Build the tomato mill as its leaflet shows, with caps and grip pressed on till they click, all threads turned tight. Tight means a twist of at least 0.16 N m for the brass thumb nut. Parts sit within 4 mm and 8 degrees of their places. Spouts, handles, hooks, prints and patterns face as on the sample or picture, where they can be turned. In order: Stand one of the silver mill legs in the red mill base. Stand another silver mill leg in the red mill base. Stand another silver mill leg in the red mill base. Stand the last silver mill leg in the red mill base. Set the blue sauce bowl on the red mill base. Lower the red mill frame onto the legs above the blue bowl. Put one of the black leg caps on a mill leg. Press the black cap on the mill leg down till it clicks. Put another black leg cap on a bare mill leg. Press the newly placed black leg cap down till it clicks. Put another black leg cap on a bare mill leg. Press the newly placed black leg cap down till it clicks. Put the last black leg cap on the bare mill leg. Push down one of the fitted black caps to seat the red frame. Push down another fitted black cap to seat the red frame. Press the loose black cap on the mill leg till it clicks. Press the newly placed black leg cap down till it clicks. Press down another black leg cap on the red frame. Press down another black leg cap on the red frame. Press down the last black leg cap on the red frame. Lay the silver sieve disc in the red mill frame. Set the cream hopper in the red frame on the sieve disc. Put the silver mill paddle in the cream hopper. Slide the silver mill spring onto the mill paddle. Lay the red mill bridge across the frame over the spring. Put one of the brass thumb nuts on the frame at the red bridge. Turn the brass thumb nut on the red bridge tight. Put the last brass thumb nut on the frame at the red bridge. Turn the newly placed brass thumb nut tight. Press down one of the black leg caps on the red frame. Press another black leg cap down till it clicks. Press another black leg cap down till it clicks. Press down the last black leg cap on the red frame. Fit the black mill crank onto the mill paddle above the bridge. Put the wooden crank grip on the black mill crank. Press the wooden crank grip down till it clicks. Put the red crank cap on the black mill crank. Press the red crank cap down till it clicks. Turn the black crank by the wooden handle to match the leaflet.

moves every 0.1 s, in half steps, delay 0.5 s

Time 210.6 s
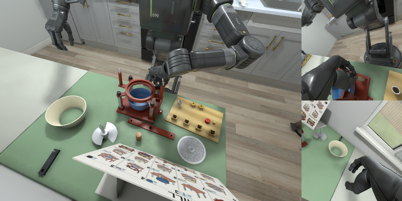C550 R402583402500600500467500406034t515522624i524571625m507571625r490540566l478539560e388542501 L514611367497600500544501410004t515463623i522444624m501445623r490457556l478458551e593568370

Lt489491496i497523490m503505498
Lt486496499i498524490m502501501
Lt486493497i498518493m501500501
Lt489488494m500501500
Lt494492496i498514494m500498501l500501501
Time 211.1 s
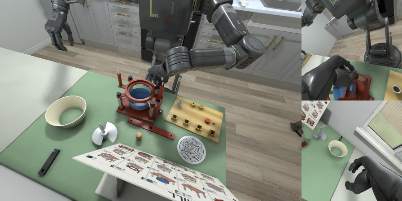C550 R402583402500600500467500406034t515522624i524571625m507571625r490540566l478539560e388542501 L513609366498600500544501410000t528446617i522440626m503453620r490457556l478458551e593567370

Lt492505502i499504497m501489504r500502503l501502502
Lt490522506i500493499m501482505r500501505l501501505
Lt488527507i501489500m501478506r500502506l501502505
Lt487528507i500490501m501478505
Lt489515502r500500502l500500502
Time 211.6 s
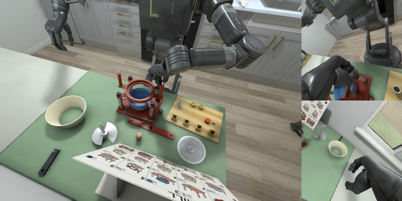C550 R402583402500600500467500406034t515522624i524571625m507571625r490540566l478539560e388542501 L513608366498600500544501410000t530448618i523443625m505457618r490457556l478458551e592567369

Lt495504500m500496500r500500502l500500502
Lm500501500r500500502
Lt500498500r500500502l500500502
Lr500500502
L503494502m500501500
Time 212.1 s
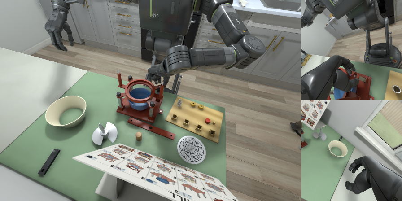C550 R402583402500600500467500406034t515522624i524571625m507571625r490540566l478539560e388542501 L513608366498600500544501410027t519474625i524433625m506432625r490459562l479461556e592567369

L503484502
L503474499r500501501l501501501
L503468499
L502474501
hold
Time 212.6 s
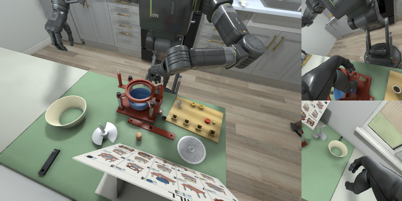C550 R402583402500600500467500406034t515522624i524571625m507571625r490540566l478539560e388542501 L513608366498600500544501410029t515475625i524432626m506431626r490459565l478460559e592567369

hold
hold
hold
hold
hold
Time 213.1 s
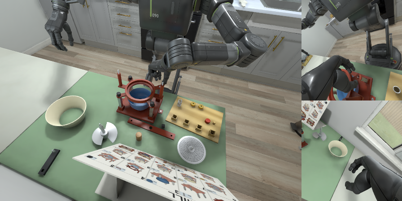C550 R402583402500600500467500406034t515522624i524571625m507571625r490540566l478539560e388542501 L513603366498600500544501410028t515475625i524432626m506432626r490460566l479461560e593565369

L503498499
hold
hold
hold
L497498501500496500500t500498500i500502500m500502500
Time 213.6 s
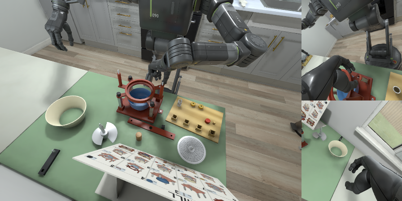C550 R402583402500600500467500406034t515522624i524571625m507571625r490540566l478539560e388542501 L513603367498600500544501410028t515475625i524432626m506432626r490460566l479461560e592565369

L492496502500488500500t500494500i500506500m500506500
L482492503500478500500
L475490503500470500500t500495500i500506500m500506500
L467488504500464500500t500495500i500506500m500506500
L463488503500460500500t500495500i500506500m500506500e501492498
L463488503500460500500t500495500i500507500m500506500
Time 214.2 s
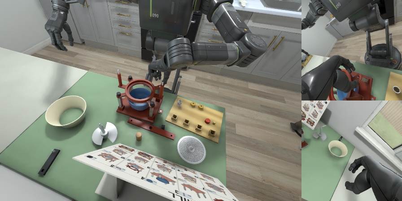C550 R402583402500600500467500406034t515522624i524571625m507571625r490540566l478539560e388542501 L513603366498600500545501411028t515475625i524432626m506432626r490460566l479461560e592564369

L464488502499458502500t500495500i500507500m500506500
L464488502499458502500t500495500i500507500m500506500
L464488502500460500500t500495499
L464488502500460500500t500494499m500503499
L463490499500460500500t501490497i498506498m500505498r500500499l500500499
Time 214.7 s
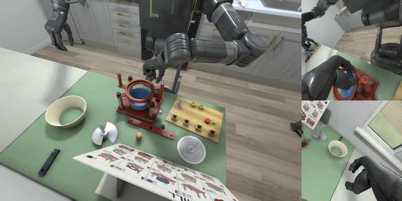C550 R402583402500600500467500406034t515522624i524571625m507571625r490540566l478539560e388542501 L506601367499600500565501424010t515467625i524441626m506441626r490460566l479461560e592564369

L464492494499458502500t503478491i496512495m499511494r500500497l500500498
L465496488499458502500t503474487i496514493m498514492l501500497
L467498485500458500500t502483493i498509496m499508495r500500497l501499497e485488493
L466498482500460500500t501492497i499504498m499504498r500500497
L467498480500460500500t500500499i498499500m498500500r500500497l501500497
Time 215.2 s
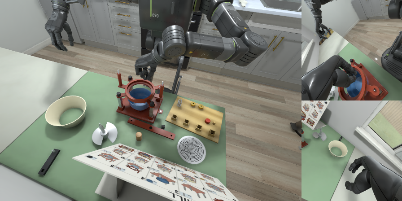C550 R402583402500600500467500406034t515522624i524571625m507571625r490540566l478539560e388542501 L497598367500600499587500451000t515460624i524449626m506449626r490460566l479461560e591563368

L467498480500458500500t500500499m499500500r500500497l500500498
L468498479499458502500r500499498l500500498
L468498479499458502500l500499499
L468498479502458501500l500499500
L468498479502458501500
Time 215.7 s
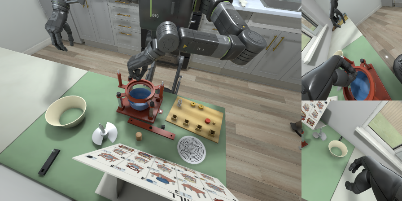C550 R402584402500600500467500406034t515522624i524571625m507571625r490540566l478539560e388542501 L488598364500600499599500483000t516456623i525451625m507451625r490460562l479461556e587561367

L468498479500460500500
L468498479500460500500r500499501
L468498479500458500500
L469498481499458502500l500500501e456492499
L470502480497460501500
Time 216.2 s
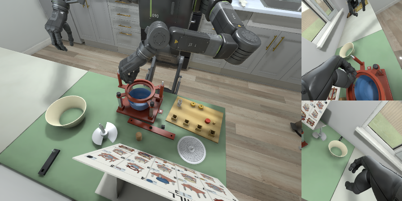C550 R402583402500600500467500406034t515522624i524571625m507571625r490540566l478539560e388542501 L479598359500600500598500518000t515458623i524449625m506450625r490459560l479460554e581560366

L474506482500466500500
L482516487500474500500i499502500
L490520494500484500500
L497516498t501497500m500501499
Li500503499
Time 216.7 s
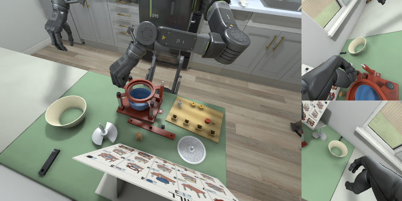C550 R402583402500600500467500406034t515522624i524571625m507571625r490540566l478539560e388542501 L471598354500600500587500550000t515458623i524449625m506450625r490458561l479460554e571559365

hold
hold
Li499502499
hold
L503502502
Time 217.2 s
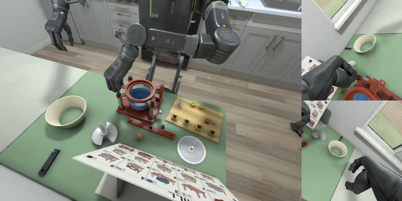C550 R402584402500600500467500406034t515522624i524571625m507571625r490540566l478539560e388542501 L466601351500600500575500566000t515458623i523449626m506450625r490458561l478460555e565560366

L504512505m500502500
L504520505
L503520502
L503516502
L503514502
L503512502
L503512499
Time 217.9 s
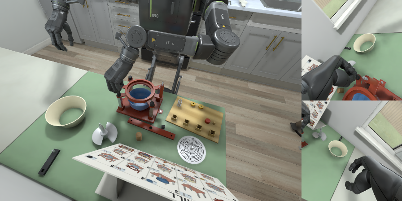C550 R402583402500600500467500406034t515522624i524571625m507571625r490540566l478539560e388542501 L467603351500600500576500565000t516458624i524449626m506450625r490458561l478460555e565561366

L504514500
L504516500
L506520501
L506522501
L508524502t501487495i498507497m500504499
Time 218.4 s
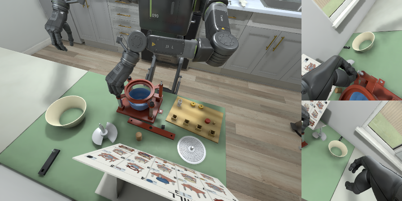C550 R402583402500600500467500406034t515522624i524571625m507571625r490540566l478539560e388542501 L467607351500600500576500565000t516458624i524449626m506451625r490458561l478460555e565563367

Lt501489496i498508497m500502500
Lt500494498i499505498m500498501
Lr500501501
Ll501501501
Lt499493498i498503499
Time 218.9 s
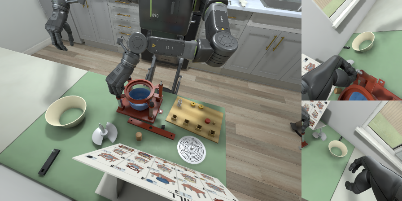C550 R402583402500600500467500406034t515522624i524571625m507571625r490540566l478539560e388542501 L467608351499600499576501565000t516459624i524450626m506454622r490458561l478460555e565564367

L501506498t500492497m501497502
L501498498t500491497i498504498m500498502
L499486497t500490497i498505498
L499472497t500489496m500500501r499499499l500499499e496478495
L499462497t500488496i498506498
L503462499t500492497i498506498m500501500r500500497l500500498
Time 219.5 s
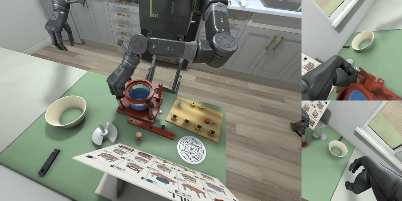C550 R402583402500600500467500406034t515522624i524571625m507571625r490540566l478539560e388542501 L467609352499600499576501565000t516458624i524451625m505456621r491459562l479460556e566565367

L502472501t499499500i499503499m501498501r500499497l500500498
Lt499500499i499502499m500498501r500499498
L502494501t499500499m500498501r500499500l500499500
Lr500501502l500500501
Lt499498499r500501502
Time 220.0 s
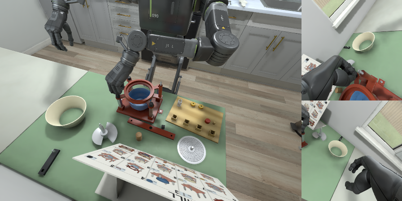C550 R402583402500600500467500406034t515522624i524571625m507571625r490540566l478539560e388542501 L467605351500600500576500565000t516456623i524449626m506454623r490459561l479460555e565562366

L503496502m500498501
L503486507t499500500i500500499m500496501r500500502l501500502
L504470512499500502500t499504500i500496500m500492501r500501503l501501504
L508446521t499506501i501494501m500490502r500501505
L515428530499500502500i500495500r500501503l500501503
L518414544499500502500i500497500r500500502l500500502
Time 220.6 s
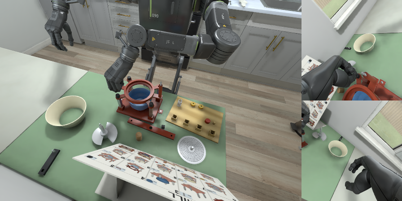C550 R402583402500600500467500406034t515522624i524571625m507571625r490540566l478539560e388542501 L467602351500600500576500566000t516458623i524449626m506453624r490459560l478460554e565560366

L522414557496500502500r500500501
L526436577m501500499e508466495
L532472587499500502500e508482498
L530522581499500502500m501501500
L527560568499500502500
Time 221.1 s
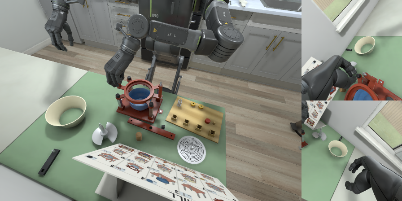C550 R402583402500600500467500406034t515522624i524571625m507571625r490540566l478539560e388542501 L468593355499600500576501566004t515463624i524444626m505443626r490460565l479461558e566557365

L519584549499500502500
L513582533
L508568519
L504546509
L503524502
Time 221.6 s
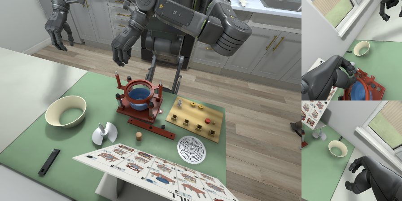C550 R402583402500600500467500406034t515522624i524571625m507571625r490540566l478539560e388542501 L474583371497600497575504566006t515464624i524443626m506443625r490460566l479461560e568551364

hold
hold
hold
L498508499
L498520496e497506501
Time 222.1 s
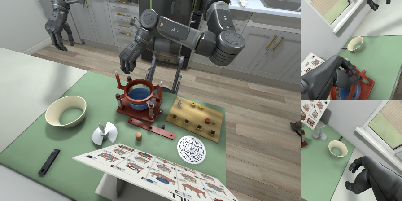C550 R402583402500600500467500406034t515522624i524571625m507571625r490540566l478539560e388542501 L476600379496600497575505566005t515464624i524443626m507443626r490460566l479461560e570563366

L498526496e499508502
L499522497
L500518500
L503514502
L506516506m500498501
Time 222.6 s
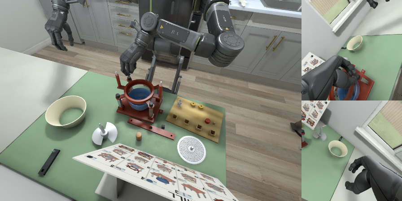C550 R402583402500600500467500406034t515522624i524571625m507571625r490540566l478539560e388542501 L476602379496600497575505566005t515464624i524443626m507443626r490460566l479461560e570564366

L508518507t500499500
L507520504m500497502
L508522502
L508524502m500496503
L508526502t500498500m500495503
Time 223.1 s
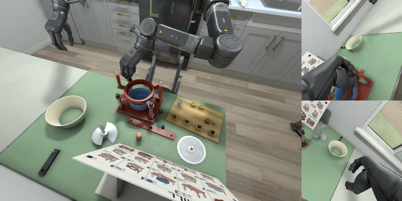C550 R402583402500600500467500406034t515522624i524571625m507571625r490540566l478539560e388542501 L476606379496600496575506566005t515464624i524443626m506445624r490460566l479461560e570565367

L508528502m500495504
Lm500495504
L506526501504500498500m500495505
Lm500494505
hold
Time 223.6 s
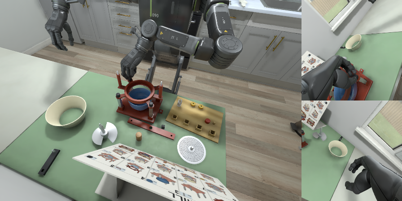C550 R402583402500600500467500406034t515522624i524571625m507571625r490540566l478539560e388542501 L476608379495600495575507565005t515464625i524443626m506445623r490460566l479461560e571567367

L506522501m501493506
L506514501
L504502500t500498499m501492506
L502490501t500498499
L502480501t500499500m501492505
L502472501t500501500m500498501
L502474501m500505497
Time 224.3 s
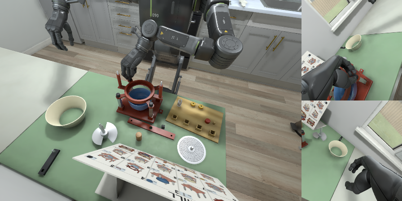C550 R402583402500600500467500406034t515522624i524571625m507571625r490540566l478539560e388542501 L476607379495600495575507565005t515463625i524443626m506445624r490460566l479461560e571567367

L502484501m499506496
Lt500501500
hold
L503498499
L504496498
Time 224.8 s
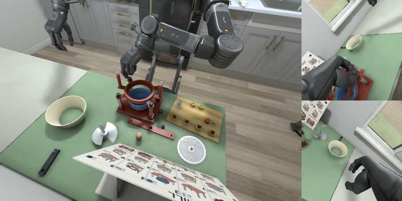C550 R402583402500600500467500406034t515522624i524571625m507571625r490540566l478539560e388542501 L476604379496600497575505565007t515462624i524443626m507437629r490460566l479461560e571565367

L508488491500502500500
L514476480500504500500e520480494
L526456464500508500500e538464490
L538442448500510500500e556458492
L548438431500514500500e572460497
L556446419500516500500e578464502
L561462411500516500500
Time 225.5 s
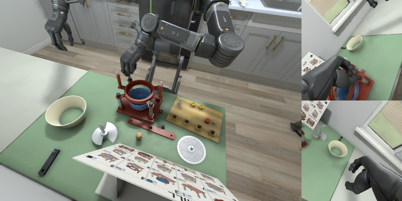C550 R402583402500600500467500406034t515522624i524571625m507571625r490540566l478539560e388542501 L477602379496600497576505565005t515463624i524443626m506443626r490460566l479461560e571564366

L563480407500514500500
L565502404500514500500
L565520408499516502500
L557544420499516502500
L545560436500512500500
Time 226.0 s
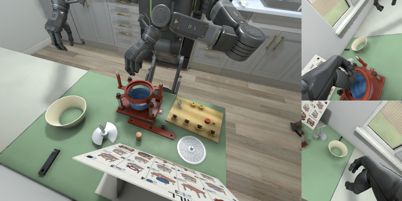C550 R402583402500600500467500406034t515522624i524571625m507571625r490540566l478539560e388542501 L485590365496600497582505558005t515463624i524443626m506443626r490460566l479461560e585555365

L528558461500508500500
L513544482
L505524496
hold
hold
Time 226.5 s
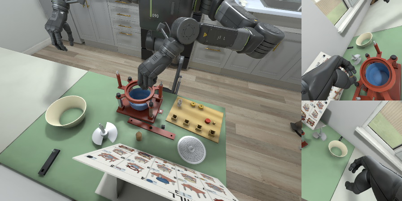C550 R402583402500600500467500406034t515522624i524571625m507571625r490540566l478539560e388542501 L500592344495600498588506547005t515463624i524443626m506443626r490460566l479461560e601555369

hold
L502508501
L500518500
L500526500
L500524500498500499500e497504501
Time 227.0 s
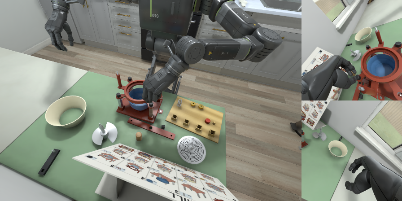C550 R402583402500600500467500406034t515522624i524571625m507571625r490540566l478539560e388542501 L503601338495600498590505544005t515463624i524443626m506443626r490460566l479461560e603560371

L502520501
L502514501
L505514503
L507514504
L507518504i500501500
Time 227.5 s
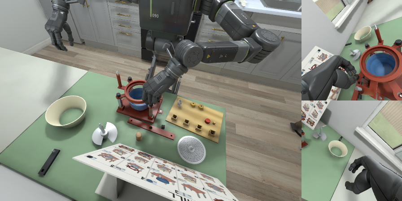C550 R402583402500600500467500406034t515522624i524571625m507571625r490540566l478539560e388542501 L503605338495600498590505544005t515463624i524443626m506443626r490460566l479461560e603561371

L505518503t500500501m500501499
L506518501i499501500
L506522501t501501501m501502499
hold
Li499502499
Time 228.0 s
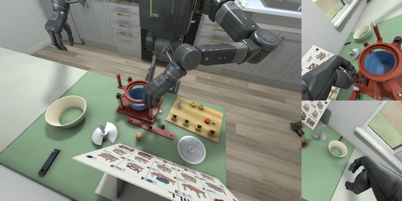C550 R402583402500600500467500406034t515522624i524571625m507571625r490540566l478539560e388542501 L503608339495600497590506544005t515463624i524443626m506442626r490460566l479461560e603562371

Lt501495499m500503500
L503504502t501494498i499504498
hold
Lt501493498m499504499
Lt501492498i500504499
